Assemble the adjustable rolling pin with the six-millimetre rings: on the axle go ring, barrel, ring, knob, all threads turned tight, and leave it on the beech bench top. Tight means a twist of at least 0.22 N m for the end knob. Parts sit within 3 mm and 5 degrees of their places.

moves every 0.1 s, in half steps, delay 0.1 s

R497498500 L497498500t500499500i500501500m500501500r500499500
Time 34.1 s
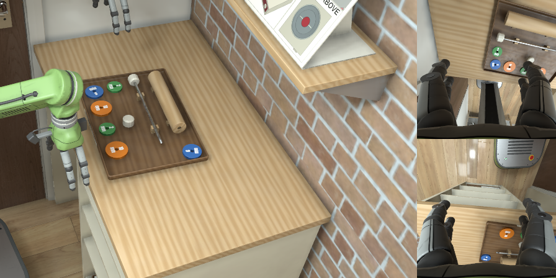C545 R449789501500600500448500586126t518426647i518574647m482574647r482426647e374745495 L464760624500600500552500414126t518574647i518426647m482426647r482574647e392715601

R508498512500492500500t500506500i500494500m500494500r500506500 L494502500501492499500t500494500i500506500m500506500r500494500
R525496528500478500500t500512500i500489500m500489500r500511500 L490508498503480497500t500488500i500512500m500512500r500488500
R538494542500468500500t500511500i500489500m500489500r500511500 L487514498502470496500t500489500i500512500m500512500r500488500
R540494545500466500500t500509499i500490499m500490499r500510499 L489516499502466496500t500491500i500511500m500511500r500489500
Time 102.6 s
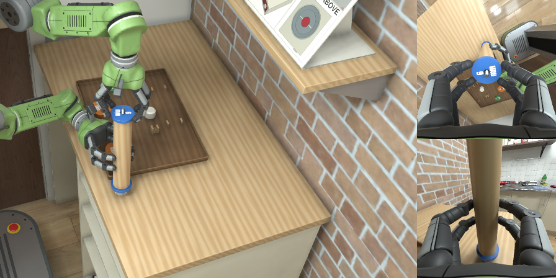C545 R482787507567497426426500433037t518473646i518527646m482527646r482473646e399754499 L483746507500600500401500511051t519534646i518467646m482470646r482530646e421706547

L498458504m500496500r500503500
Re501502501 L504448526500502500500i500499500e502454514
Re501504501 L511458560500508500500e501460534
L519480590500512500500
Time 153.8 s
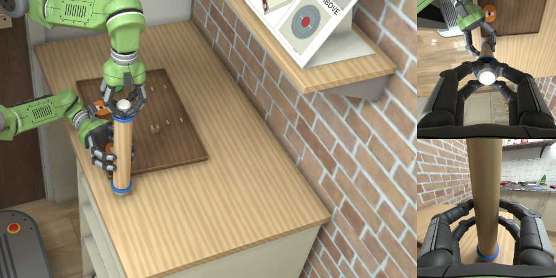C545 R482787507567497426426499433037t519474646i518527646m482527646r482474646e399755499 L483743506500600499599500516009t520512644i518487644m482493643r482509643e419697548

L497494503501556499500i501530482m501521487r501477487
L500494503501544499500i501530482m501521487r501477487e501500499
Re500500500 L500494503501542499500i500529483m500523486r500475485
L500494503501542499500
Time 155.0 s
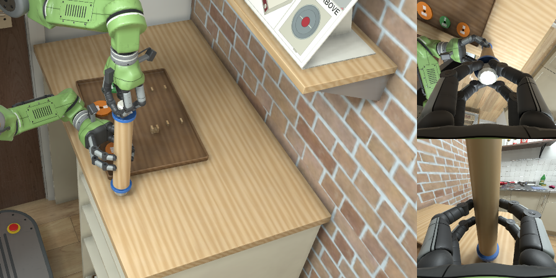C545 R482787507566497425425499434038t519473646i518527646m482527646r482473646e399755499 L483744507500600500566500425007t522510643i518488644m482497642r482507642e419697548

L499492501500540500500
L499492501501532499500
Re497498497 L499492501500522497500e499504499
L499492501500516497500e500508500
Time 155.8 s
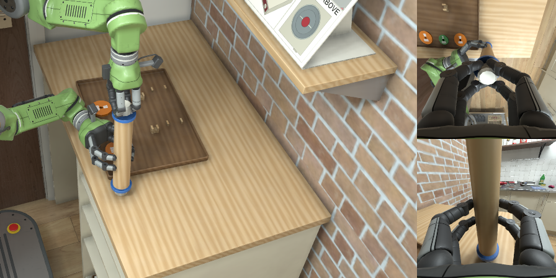C545 R482787507566497425425499434038t519473646i518527646m482527646r482473646e399755499 L483744507500600500537500407004t523507643i518487644m482499641r482507642e419697548

Lt495486492i500531483m500517488r500476486
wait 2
Lt495487492i500529484m500516489r500477487
Lt495487493i500528485m500515490r500478488
hold
Lt495488494i500527487m500513491r500479489
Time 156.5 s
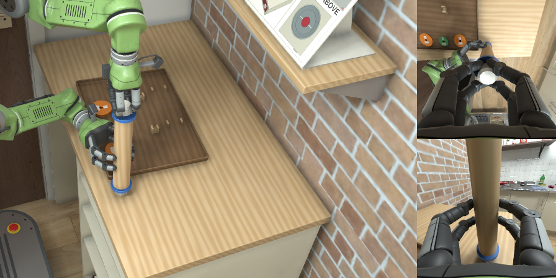C545 R482787507566497425425499434038t519473646i518527646m482527646r482473646e399755499 L483744507500600500535500406004t523507643i518487644m482499641r482507643e419697548

Li500526487r500480489
Lt496490494i500525488m500511493r500481490
Li500524488m500510493r500482491
Lt498493496i500518493m500507496r500487494
L497494503500496500500t499497499i500506498m500502499r500496498
L497494503500490500500t499500500i500499500m500499500r500501500
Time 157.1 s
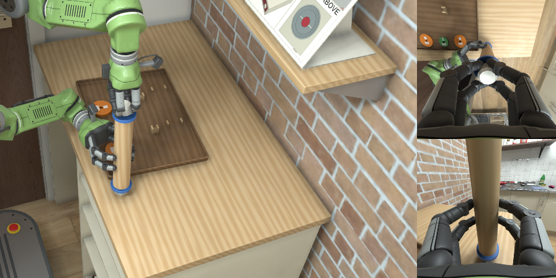C545 R483787507566497425425499434038t519473646i518527646m482527646r482473646e399755499 L483744507501600500535500406005t523507644i518486645m482500641r482507643e419697548

L497494503500488500500t499501500m500499500
L497496500500488500500t499501500i500499500m500498500r500502500
L497496500500488500500t499502499i500499499m500498499r500503500
L499492501499490499500t498507500i500494500m500492500r500508501
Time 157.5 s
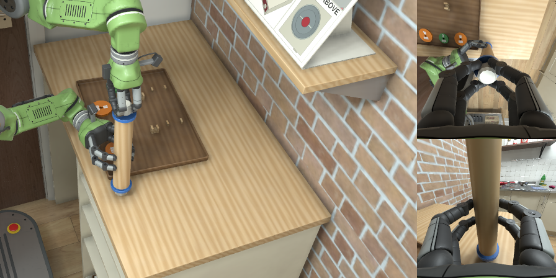C545 R483787507567497426425499433038t519473646i518527646m482527646r482473646e399755499 L483743507500600500543500410009t524509644i518484646m482497643r482508643e419697548

L497470503t497516501i500486500m500479502r500518502
L503446500499498496500t497520501i500485501m500472503r500522503
L520438487492500485500t496513501i500491501m500473502r500514502
L542446472483500472500t498504501i500499501m500490502r500504501
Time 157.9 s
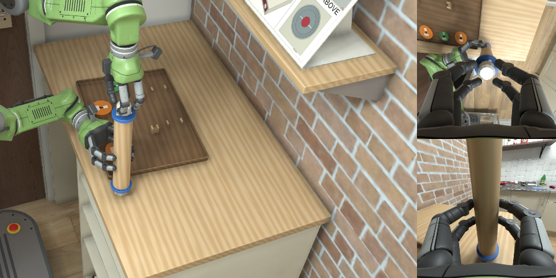C545 R482787507567497426426499433037t519473646i518527646m482527646r482473646e399755499 L484737507502600499547498412036t521525645i518473646m482479645r482524645e419694548

L557452465476500465500t499499501m500501501
R497502497 L563456462475500460500
R496486498 L564458461475502458500
R500470500501502504500 L564460458474502456500
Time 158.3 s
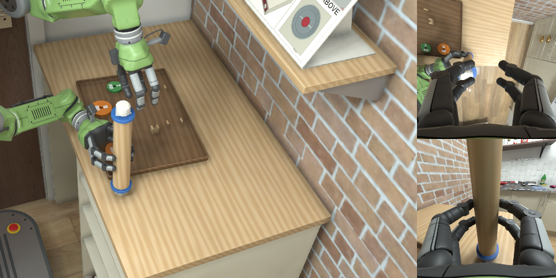C545 R482787507567497426426500433037t519473646i518527646m482527646r482473646e398755498 L495727499525596485544475414041t519529646i518471647m482470646r482528646e420697547

R512460505503498516500 L562458458472500458500
R522464504506494530500 L557460459472500458500
R531474507506490540500 L550464466476500462500
R535482509508488544500 L540472472480500469500
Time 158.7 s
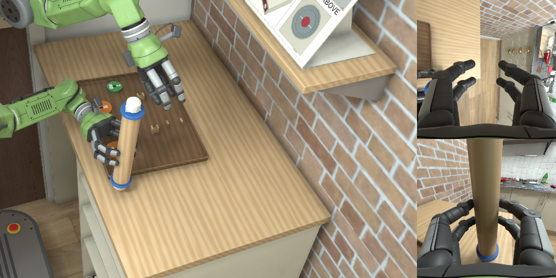C545 R485781507568507427427492432037t519473646i518527646m482527646r482473646e397752496 L510718490551580469532449421041t519528646i518472647m482472646r482528646e421704546

R539488511507488547500 L526480482486500478500
R541490509509488549500 L518490490491500487500
R541490509509488549500 L507494496496500493500
R538490509509486546500
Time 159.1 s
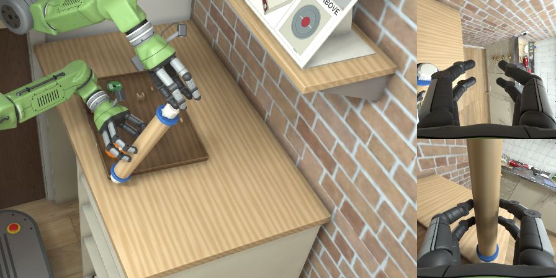C545 R494780509566535434439474425037t519473646i518527646m482527646r482473646e397749497 L518713485562568461523436427041t519528646i518472647m482472646r482528646e421707546

R535496509510484544500 L494498500499500499500
R532502506510480544500
R528510504513478542500
R524516505515476540500
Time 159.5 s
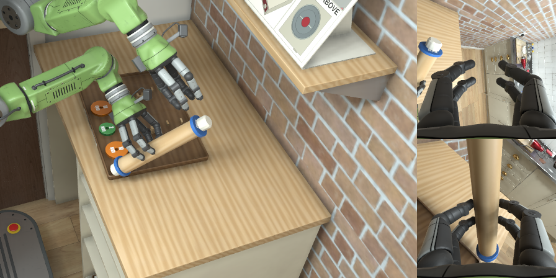C545 R502781510557560444459462417038t519473646i518527646m482527646r482473646e403745501 L518713484563566460522435427041t519528646i518472647m482472646r482528646e421708546

R520522504516472539500
R518526502517470536500
R517532501518470535500
R515532502520470534500
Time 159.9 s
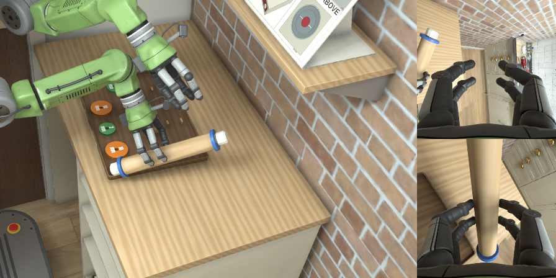C545 R507787511545581462487464407038t519473646i518527646m482527646r482473646e408742502 L518713484563566460522435427041t519528646i518472647m482472646r482528646e421708546

R515532502518470535500
R518532502518470535500
R518532502518468535500
R517532501520470534500
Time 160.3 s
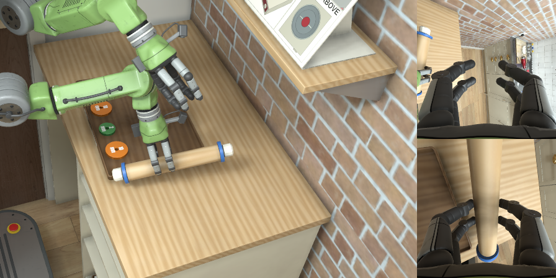C545 R511796512528594483516478404038t519473646i518527646m482527646r482473646e418740503 L518713484563566460522435427041t519528646i518472647m482472646r482528646e421708546

R515536502518472532500
R515538502515476529500
R507536502510484518500
R500532500505492506500
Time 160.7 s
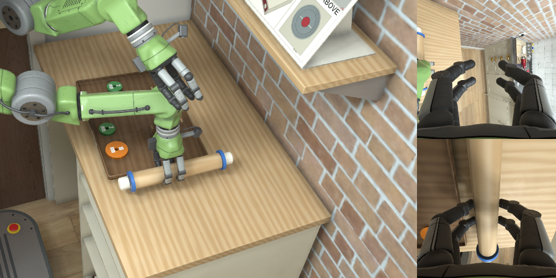C545 R514805512506600499538497408038t519473646i518527646m482527646r482473646e434736502 L518713484563566460522435427041t519528646i518472647m482472646r482528646e421708546

R496528501
R496520501499500499500
R496510501
R496506501
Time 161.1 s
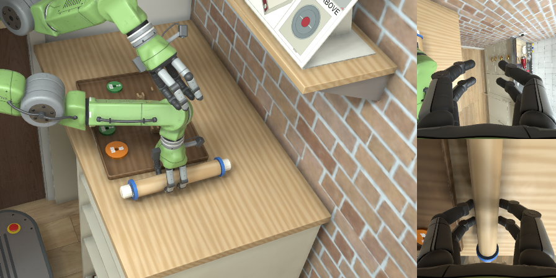C545 R515812512503600501542500409038t519473646i518527646m482527646r482473646e437738502 L518713484563566460522435427041t519528646i518472647m482472646r482528646e421708546

R499502501
hold
hold
R499496501
hold
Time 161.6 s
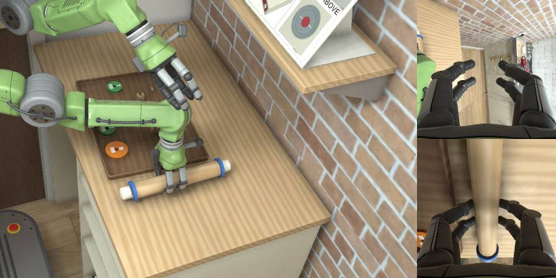C545 R515813512503600501541500409038t519473646i518527646m482527646r482473646e437738502 L518713484563566460522435427041t519528646i518472647m482472646r482528646e421708546

hold
hold
hold
R496494501
hold
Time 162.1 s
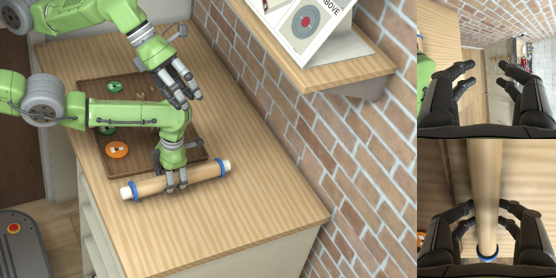C545 R515813513503600501541500409038t519473646i518527646m482527646r482473646e437738502 L518713484563566460522435427041t519528646i518472647m482472646r482528646e421708546

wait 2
R497500500t499520493i500471489m500471489r500528489
R497504500500502500500t500507499i500490498m500490498r500510498
Rt500499500i500501500m500501500r500499500
R496504501500500500500i500501500m500501500r500499500
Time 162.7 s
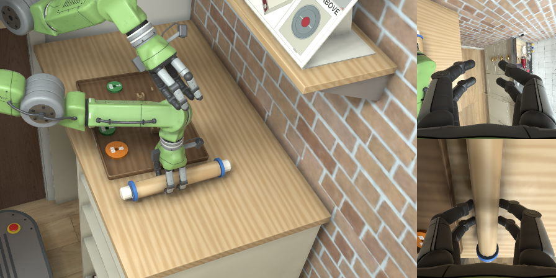C545 R515813513503600501541500409038t519473646i518527646m482528646r482473646e437738502 L518713484563566460522435427041t519528646i518472647m482472646r482528646e421708546

Rt500499500i500501500m500501500r500499500
Rt500498500i500501500m500501500r500498500
Rt500494500i500505500m500505500r500494500
R496494501t500488500i500511500m500511500r500488500
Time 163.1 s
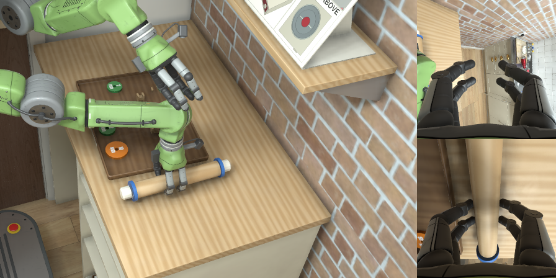C545 R515814513503600501541500409043t519471647i518530646m482530646r482471646e437739502 L518713484563567460522435427041t519528646i518472647m482472646r482528646e421708546

R496476501t500491500r500490500
R497458500m500506500
R497440500500498500500
R497432500i500501500
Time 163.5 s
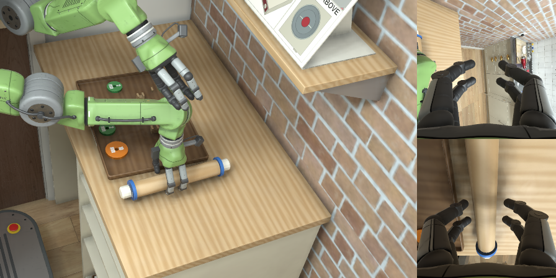C545 R515810513503600501541500409063t519460647i518540646m482540647r482460646e436737502 L518713484563566460522435427041t519528646i518472647m482472646r482528646e421708546

R499438501
R499448501
R496462501
R496476501
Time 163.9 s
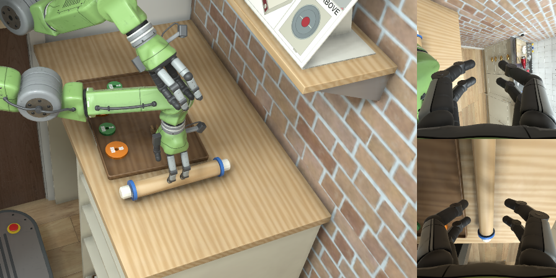C545 R515797512503600501542500409064t519460647i518540646m482540646r482460646e436733502 L518713484563566460522435427041t519528646i518472647m482472646r482528646e421708546

R497488500
hold
hold
hold
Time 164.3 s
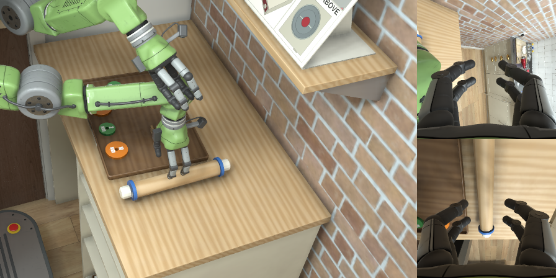C545 R515794512503600501542500409064t519460647i518540646m482540646r482460646e436732502 L518713484563566460522435427041t519528646i518472647m482472646r482528646e421708546

hold
hold
hold
hold
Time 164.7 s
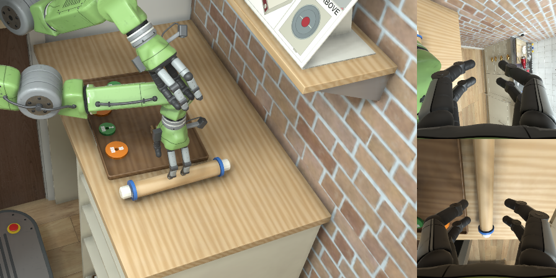C545 R515794512503600501542500409064t519460647i518540646m482540646r482460646e436732502 L518713484563566460522435427041t519528646i518472647m482472646r482528646e421708546

hold
hold
hold
hold
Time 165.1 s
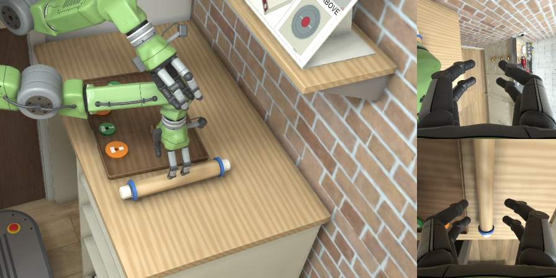C545 R515794512503600501542500409064t519460647i518540646m482540646r482460646e436732502 L518713484563566460522435427041t519528646i518472647m482472646r482528646e421708546

done
